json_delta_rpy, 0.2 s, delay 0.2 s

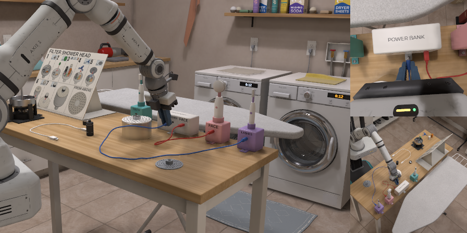R 715 111 51, 36 9 -93, 23 -97 0, 10. Base. Camera -149 -1018 434, 61 76 -25, 78 -62 2

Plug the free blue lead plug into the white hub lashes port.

{"arm": {"position": {"x": 6.2, "y": 1.9, "z": -0.6}, "grip": 0.00}}
